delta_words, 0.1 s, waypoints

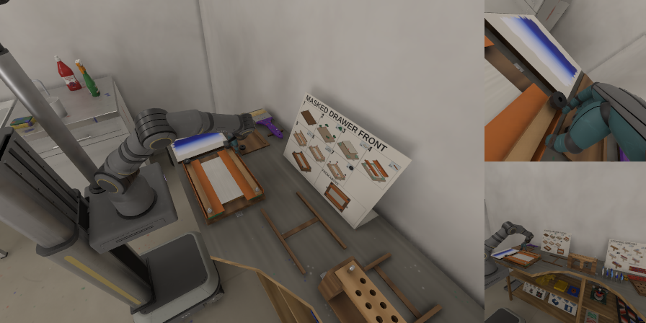R -70 639 726, 0 100 0, -42 0 91, 25, tips 12 14 104, 12 66 105, 6 37 62. Base. Camera 703, -4 71 71, 100 5 0

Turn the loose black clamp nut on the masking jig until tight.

R left 33 near 18 tipaway 0 close 1t499501500i500497500m500500500 B500499500
